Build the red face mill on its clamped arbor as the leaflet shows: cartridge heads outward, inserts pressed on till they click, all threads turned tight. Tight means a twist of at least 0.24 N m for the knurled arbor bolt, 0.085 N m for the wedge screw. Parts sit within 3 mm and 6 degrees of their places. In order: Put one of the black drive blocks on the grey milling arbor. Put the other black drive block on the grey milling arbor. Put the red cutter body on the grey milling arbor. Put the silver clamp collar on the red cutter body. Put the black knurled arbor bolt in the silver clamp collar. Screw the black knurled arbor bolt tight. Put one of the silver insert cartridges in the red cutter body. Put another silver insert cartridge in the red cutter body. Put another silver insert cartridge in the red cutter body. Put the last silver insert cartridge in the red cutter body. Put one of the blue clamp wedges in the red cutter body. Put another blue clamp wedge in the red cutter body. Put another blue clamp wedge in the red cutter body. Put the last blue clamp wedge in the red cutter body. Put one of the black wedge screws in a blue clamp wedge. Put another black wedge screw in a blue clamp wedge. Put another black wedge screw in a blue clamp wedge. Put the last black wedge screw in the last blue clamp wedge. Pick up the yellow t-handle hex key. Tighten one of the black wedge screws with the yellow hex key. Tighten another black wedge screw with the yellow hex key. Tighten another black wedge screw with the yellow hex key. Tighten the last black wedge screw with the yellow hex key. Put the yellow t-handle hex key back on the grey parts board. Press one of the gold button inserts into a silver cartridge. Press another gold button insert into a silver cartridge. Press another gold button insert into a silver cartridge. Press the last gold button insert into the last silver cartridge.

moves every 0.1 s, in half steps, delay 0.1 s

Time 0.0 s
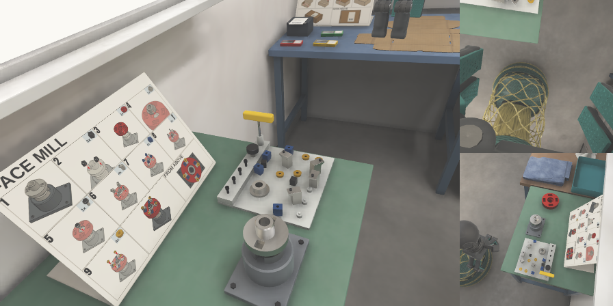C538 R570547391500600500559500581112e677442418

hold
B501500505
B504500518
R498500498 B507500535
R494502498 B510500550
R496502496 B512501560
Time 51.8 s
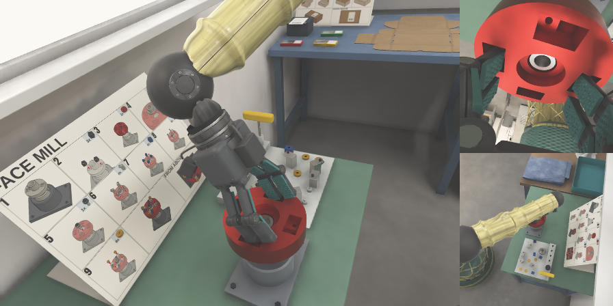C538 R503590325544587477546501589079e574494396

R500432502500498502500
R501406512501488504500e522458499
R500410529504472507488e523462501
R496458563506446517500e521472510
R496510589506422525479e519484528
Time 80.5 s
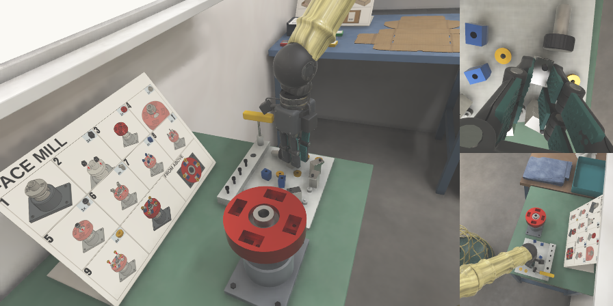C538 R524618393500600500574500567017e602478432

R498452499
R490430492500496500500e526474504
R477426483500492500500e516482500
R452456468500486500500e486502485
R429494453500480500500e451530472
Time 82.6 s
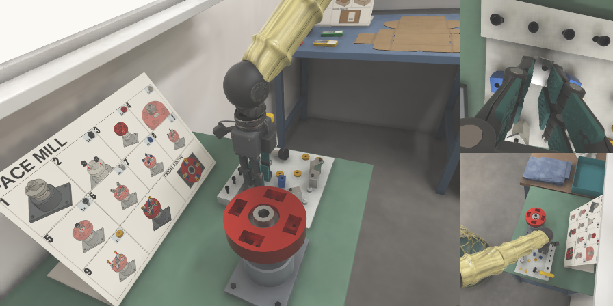C538 R499618376500600501554500584017e586490421

R500498500
hold
hold
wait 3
R500500500500500500510
hold
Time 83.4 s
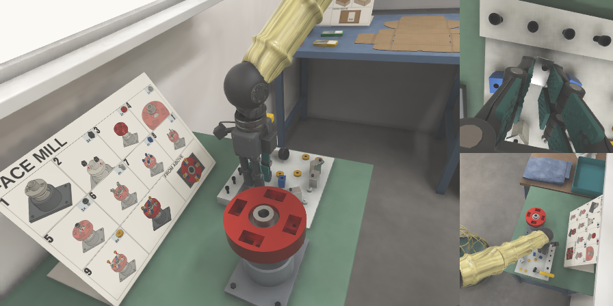C538 R499618376500600500554500584018e586490421

hold
hold
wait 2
R500468498
R500434500
R505410503e536458512
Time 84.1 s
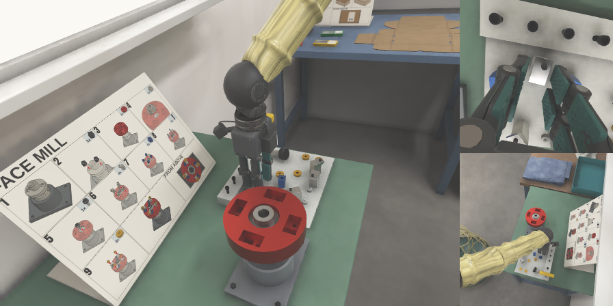C538 R499613376500600500554500584028e589486421

R511404512500502500508e543456519
R524416533500504500500e554454529
R541434554500508500513e563458541
R553456570500510500500e567464550
R559476579500512498509e566474553
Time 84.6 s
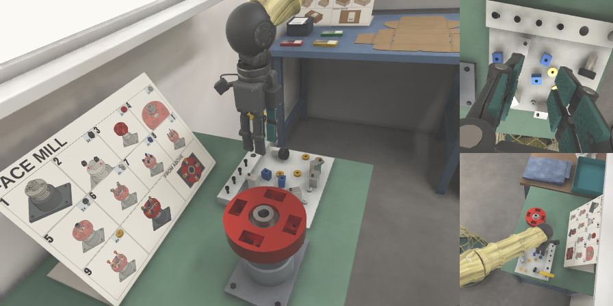C538 R508591387499600500559500581044e604474430

R559506579500512498500e557488550
R551532568500510498500e541502544
R533562544e506518527
R513582520502504500500e479528509
R503576503502502500500
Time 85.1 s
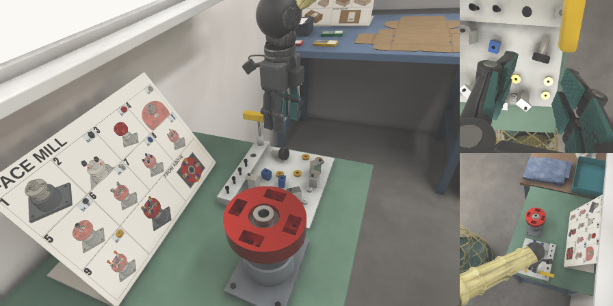C538 R518602402500600500565500576053e610476440

R502554500
R502526500
hold
hold
hold
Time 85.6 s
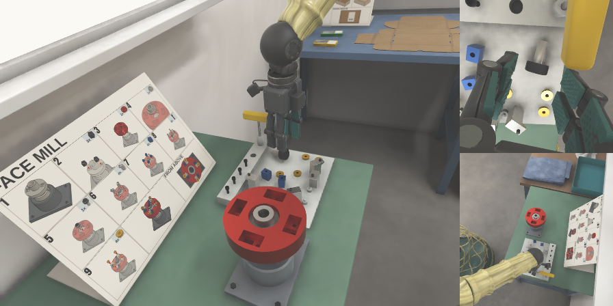C538 R519610403500600500565500576053e607479439

hold
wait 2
R509510494500498500490
R518522488
R516534488500498500500
R508542492e484518502
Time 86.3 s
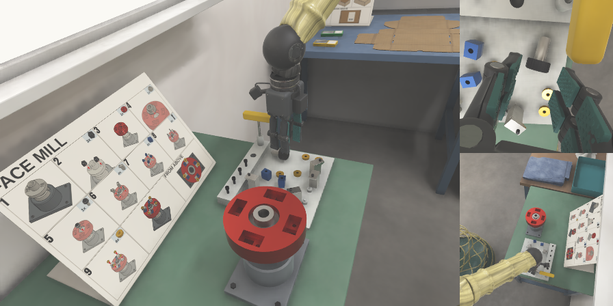C538 R521613401500600500564500577043e606479438

R503542497
R502534501
R500516500
hold
hold
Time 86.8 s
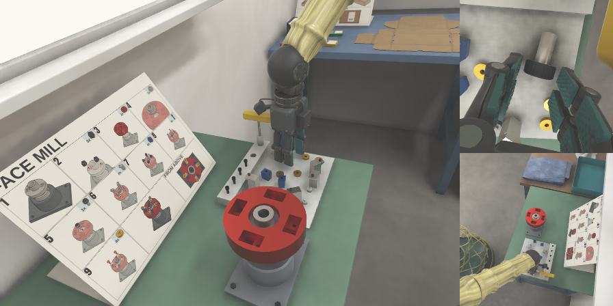C538 R521621400500600500564500577043e603483438

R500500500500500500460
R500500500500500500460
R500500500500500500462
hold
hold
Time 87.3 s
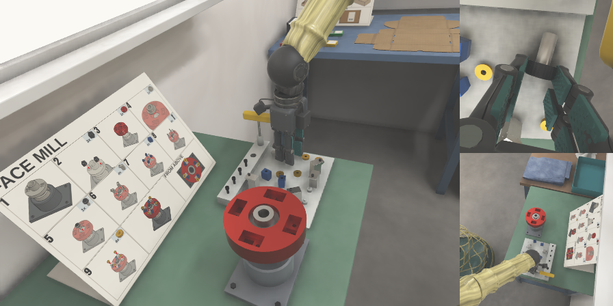C538 R521621400500600500564500577031e603483438

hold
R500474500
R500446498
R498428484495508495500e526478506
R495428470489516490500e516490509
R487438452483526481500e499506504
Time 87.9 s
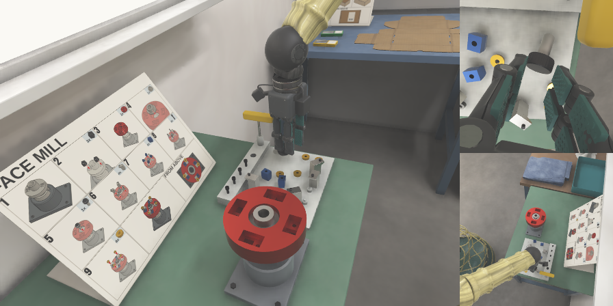C538 R521608397503600497568501573031e608478439

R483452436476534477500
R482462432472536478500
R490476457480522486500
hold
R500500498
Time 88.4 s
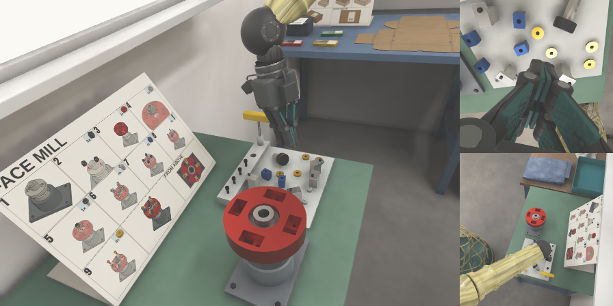C538 R518599385515596478583500556000e605482440

R500500500500500500500
R500500500502500500520
R499506513507504504500
R499516529517506512540
R497522542524510517532
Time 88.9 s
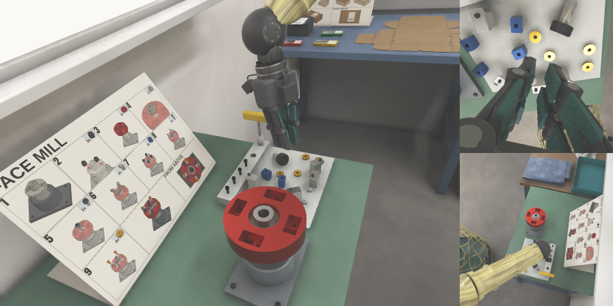C538 R518601389510598484584500554039e606479437

R497526548528512516514
R496534538524508513500e491474461
R499542521514504507500
R500532510507502503500
hold
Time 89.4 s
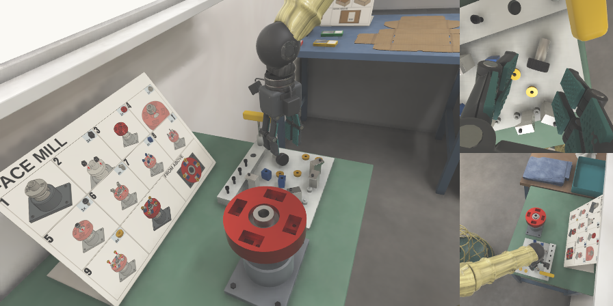C538 R517610397500600500587500549052e603474429

R501500498
hold
hold
hold
hold
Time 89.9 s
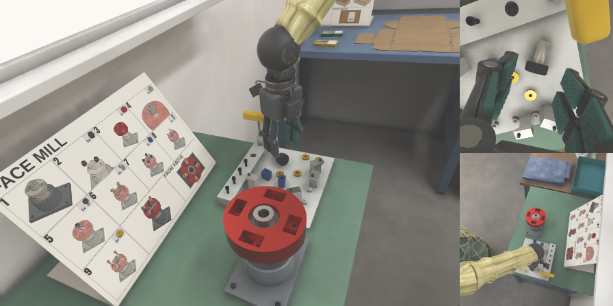C538 R517610397500600500587500549052e603474429

R506510490500498502489
R510524481
R509536484
R504542491e481520496
R503542497
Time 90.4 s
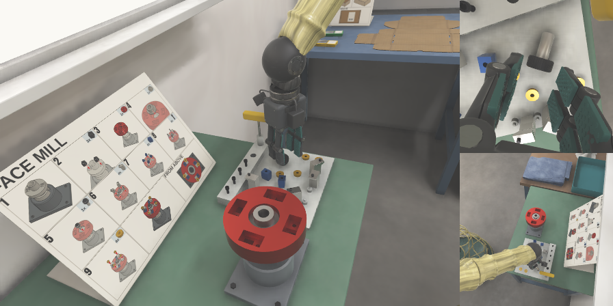C538 R519617394499600500587500549041e600476427

R502534500
R500516498
R500504498500498500500
hold
hold
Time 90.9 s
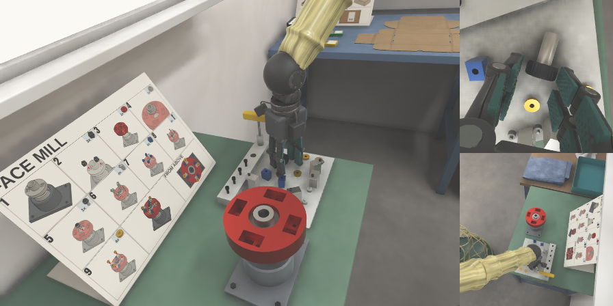C538 R519622394500600500587500550041e597479427

R500500500500500500460
R500500498500500500460
R502500500500500500460
R500500500
hold
hold
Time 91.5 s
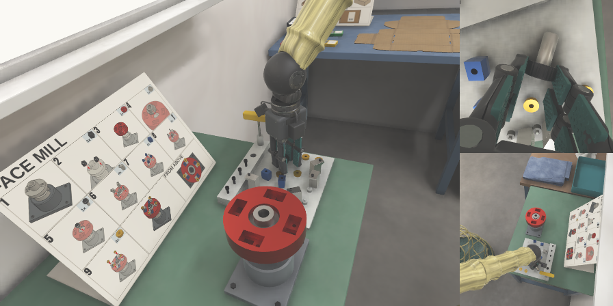C538 R519622394500600500587500550030e597479426

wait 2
R500492500
R500484500
R500476498
R501470498
R502454500e522480505
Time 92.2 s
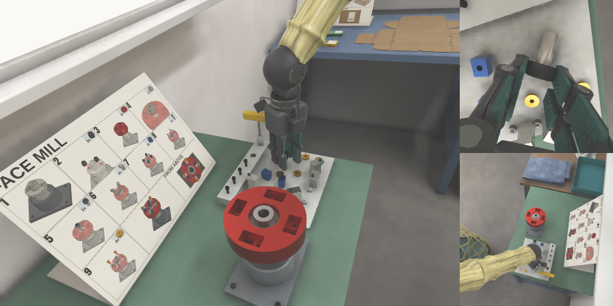C538 R519617394500600500587500550030e600476427

R500440500e528474508
R499426496500502498500e533472509
R498420490497504497500
R494422475488510493500
R490430455477518491500
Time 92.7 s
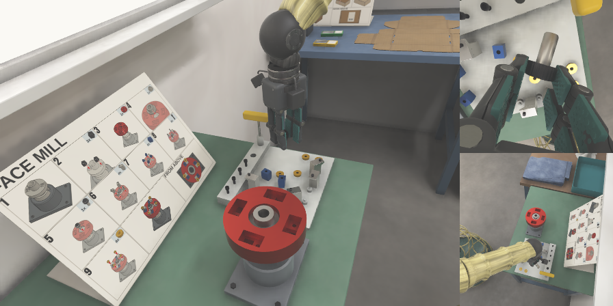C538 R518598391502600496588500547030e608470429

R484446440468526487500e504524534
R481460426461532484500e493542541
R480468421456534486500e492546543
R479468419455536490500e494548545
R479468419454536494500
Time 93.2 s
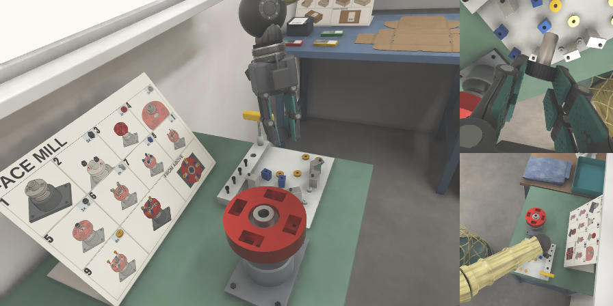C538 R513585369507590457599500516030e607478438

R477468419452536497500
R477468419452536499500
R477466419453536501500
R477468419452536505500e507568558
R478468421453536509500e506580562
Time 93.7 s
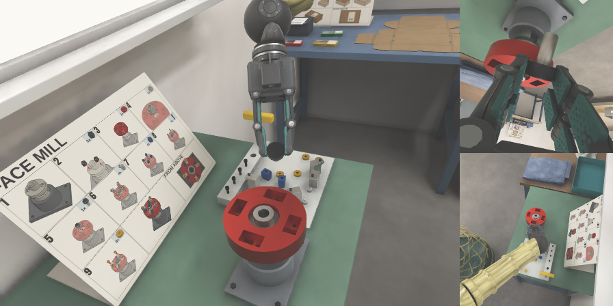C538 R508577349490567426599500486030e608491450

R478468423453536511500e503588559
R478468423454536515500e498600554
R480480431460532515500e490612547
R483492442464528514500e484622539
R488510458474520512500
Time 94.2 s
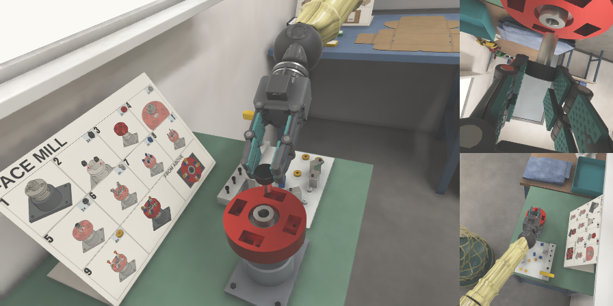C538 R502570330460533415591500458030e606516462

R495530481487512507500
R501534494495504503500
hold
R500506500
hold
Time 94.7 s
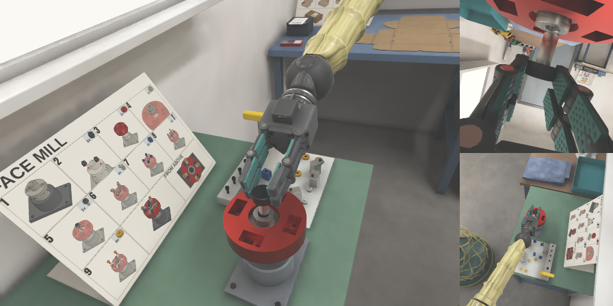C538 R501576328455527415588500453030e604529464

hold
hold
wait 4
R498500500
R499502502
R499504502
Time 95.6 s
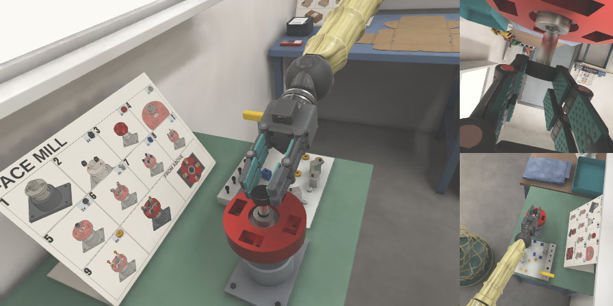C538 R501576328455527415588500453030e604529464

R499508502
R500510500
R500510500
R500510500
R500510500
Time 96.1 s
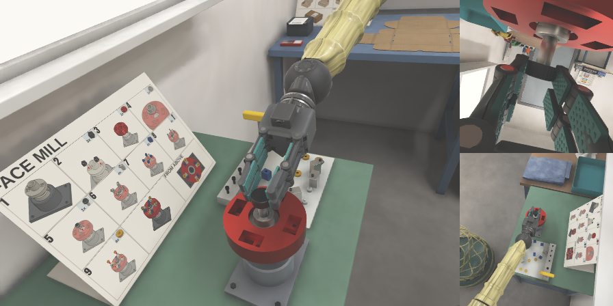C538 R501579328455527415588500453030e604531465

R500510498
R500508498
R502508500
R502510500
R500510500
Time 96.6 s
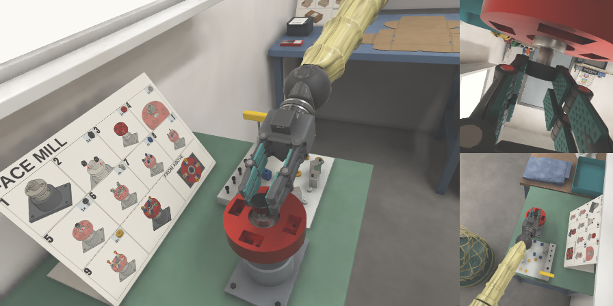C538 R501581328455527415588501453030e604534465

R500510498
R501508498
R500496500
hold
hold
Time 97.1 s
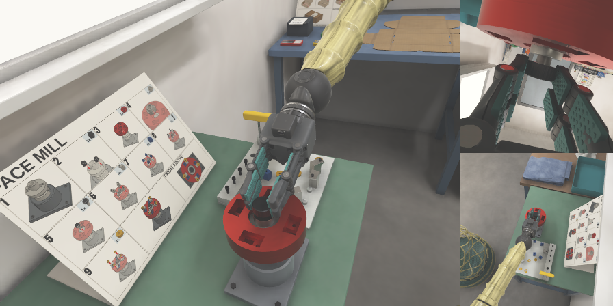C538 R501583328455527415588500453030e603535465

hold
hold
hold
R500500498500500500510
R500500498500500500509
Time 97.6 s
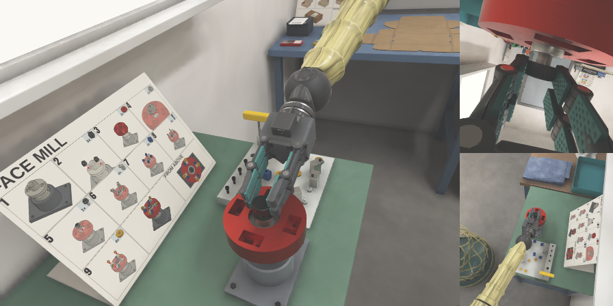C538 R501582328455527415588500453034e603534465

R500500500
hold
hold
hold
R506476507
R509456512501498498500
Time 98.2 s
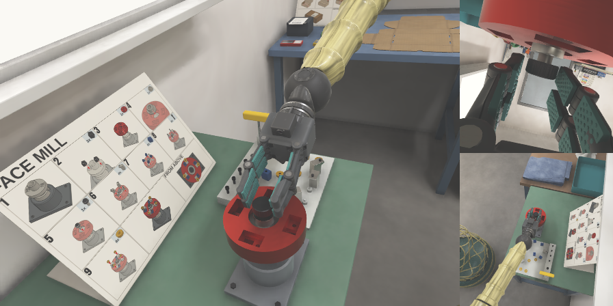C538 R501581329455527415588500453040e604533465

R508460508511490495500e507412484
R502482501522482491500e490388457
R500492498528478487500e483386444
R501492498530476487500e483402442
R501494498540470487500e473392418
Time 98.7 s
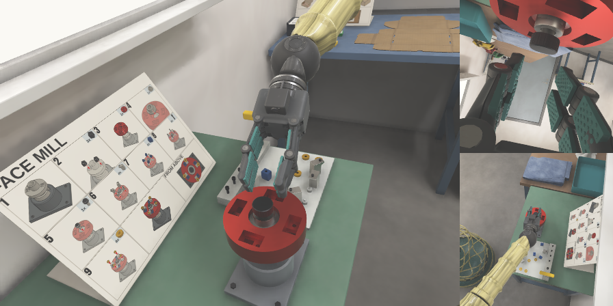C538 R503575330474548416596500471040e603508456

R499500494555460487500
R497498488565454489500
R497498486572450493500e457384333
R498496490574448501500e463406332
R497498495572448508500
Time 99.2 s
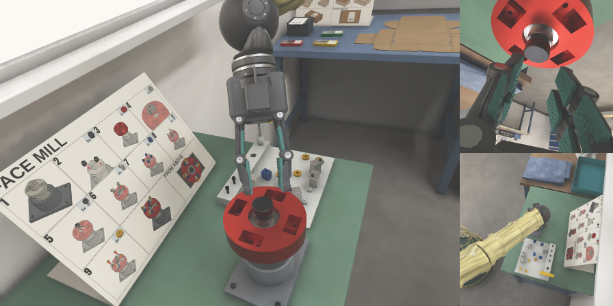C538 R502574328506590457599501516040e593478419

R496498493565442514500
R496496491555436518500
R496498493544428521500e496472419
R497500497529420518500e497490462
R498500499517416512500
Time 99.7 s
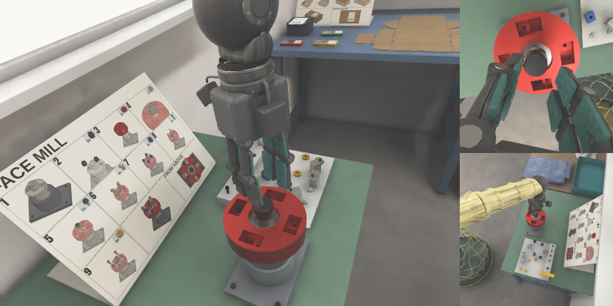C538 R501574327503600496573501568040e590468393

R498500499508416508500e491520523
R500502498503416503500
R500502502500414500500
R502502500500414498500e483538541
R501502498500416500500
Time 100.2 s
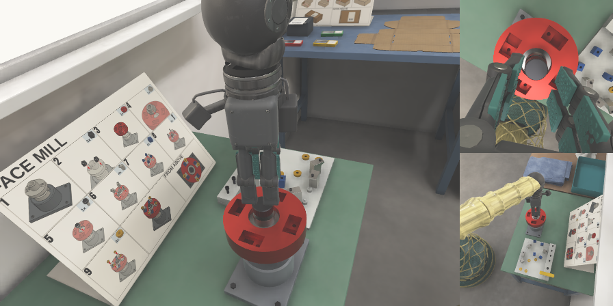C538 R501574327500600500492500600040e587476401

R500502498500416500500e485536534
R500500500500414500500
R500502498500414500500e486538530
R500502498500414500500
R500502500500414498500e487538524
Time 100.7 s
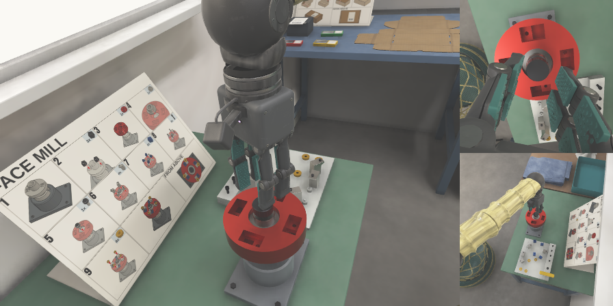C538 R501574327499600499427500569040e583485410

R502500500500416500500
R502502500500416500500e488534521
R500500498500414500500
R500502500502414500500e488536517
R500502500502414500500
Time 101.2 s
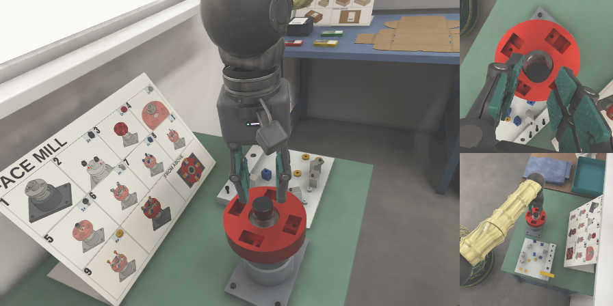C538 R501575327500600500400500494040e580495415

R500500500500416500500e491530514
R500500498500416500500
R502502500500414500500e491530512
R502502500500414500500
R500500500500414500500e492530510
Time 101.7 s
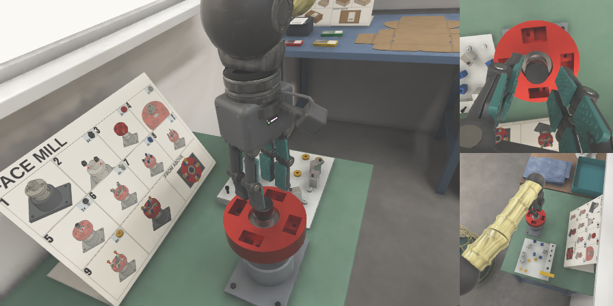C538 R501575327500600500436500423039e578502419

R500500498500414498500
R500502498500414500500e491528506
R500504498500414500500
R502512500500422500500e491528506
R500516500500434500500e494528508
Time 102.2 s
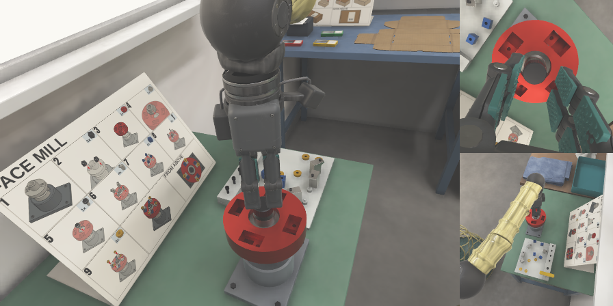C538 R501576326500600500516500401039e576510421

R500516500500456500500e495520503
R500506500500480500500e499508502
hold
hold
R500502500500500500503
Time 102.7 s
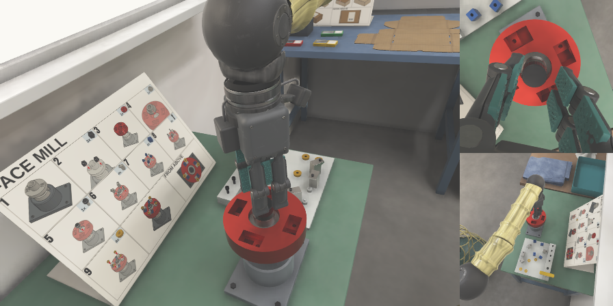C538 R501578327500600500530500405039e575512421

hold
hold
hold
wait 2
R500514500
R498530500
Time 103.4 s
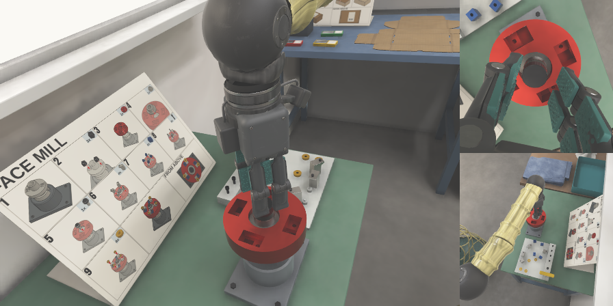C538 R501578327500600500531500405043e575513421

R498532500
R500524500e494516499
R502512500
hold
hold
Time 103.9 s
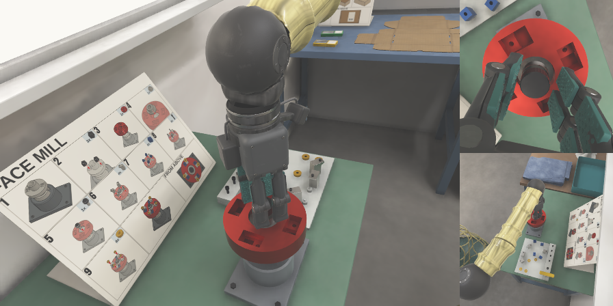C538 R501585327500600500531500405043e575516422

R500498498500500500460
R500500498500500500460
R500500500502500500460
R502500500500500500470
hold
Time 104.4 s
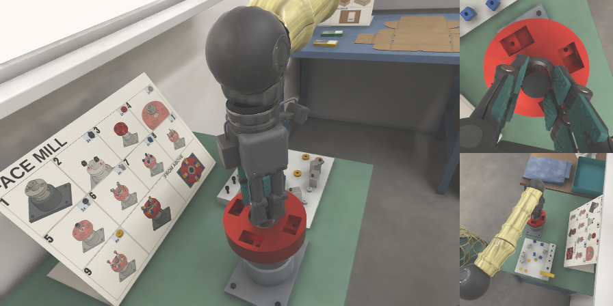C538 R501584327500600500531500405029e575515421

hold
hold
hold
R501500498500542500500e501490496
R501500498500586500500e502480491
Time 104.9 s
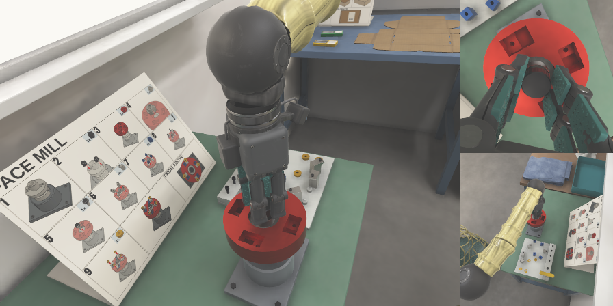C538 R501584327500600500509500400029e575515421

R502500500500602500500
R502500500500602500500e506474492
R502500500500602500500
R502500500500602500500e506472490
R502500500500602500500
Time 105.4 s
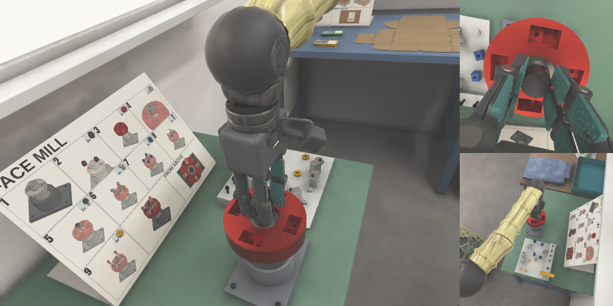C538 R501585327501600500423500436029e576507419

R502500500500604500500e507470488
R502500500500606502500
R502498500500606502500e509466486
R502498500500606500500
R502498500500606500500e510462479
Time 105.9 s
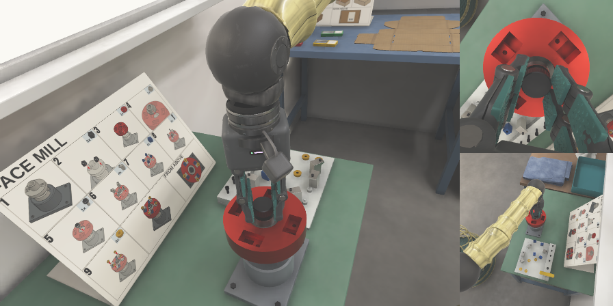C538 R501585327500600499405500530029e579498415

R502498500500608500500
R502498500500608500500e511458475
R502498500502608500500
R502498500502608500500e511458467
R502498500500608500500
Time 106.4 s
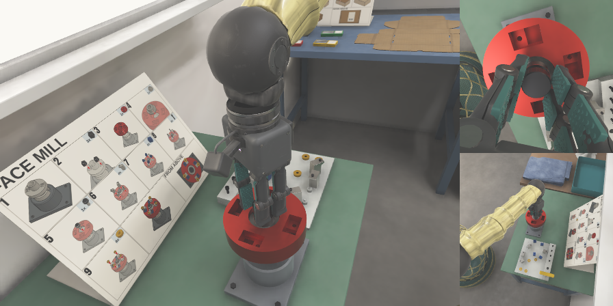C538 R501585327500600499476501597029e581487408

R502498500500610500500e515454460
R502498500502612500500e516454455
R502498500502612500500
R502496500500614500500e518452445
R502496500500616500500e517456443
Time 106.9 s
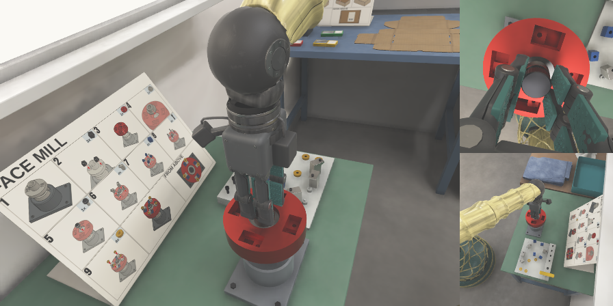C538 R501585327500600500574500568029e586475395

R502496500502618500500e518456436
R502496500502616500500
R502496500502616500500e522460425
R502496500502606500500
R502494500502564500500
